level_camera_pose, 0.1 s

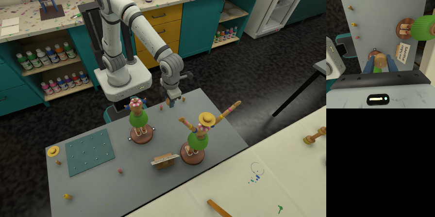R 36 629 480, 0 100 0, 45 0 -89, 34. Base. Camera 1662, 1 82 57, 100 -1 0
R509657370500600500545500411034 B500500500

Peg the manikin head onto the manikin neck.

R497648366500600500545501411000
